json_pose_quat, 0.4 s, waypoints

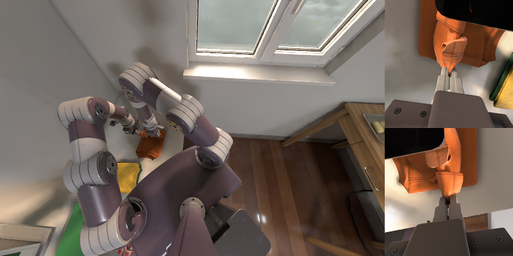R 397 -62 127, -1 -1 -100, 71 -70 0, 7. L 489 35 127, 0 1 -100, -71 70 0, 5. Base. Camera -6 -38 891, 35 -27 -90, -61 -79 0
{"right": {"position": [0.397, -0.062, 0.127], "rotation": [0.004, 0.922, 0.387, -0.006], "gripper": 0.007}, "left": {"position": [0.489, 0.035, 0.127], "rotation": [0.002, -0.385, 0.923, 0.003], "gripper": 0.005}, "base": [0.000, 0.000, 0.000]}

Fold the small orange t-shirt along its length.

{"right": {"position": [0.392, -0.056, 0.117], "rotation": [0.055, 0.921, 0.386, 0.018], "gripper": 0.005}, "left": {"position": [0.483, 0.040, 0.117], "rotation": [0.044, -0.385, 0.921, -0.039], "gripper": 0.000}}
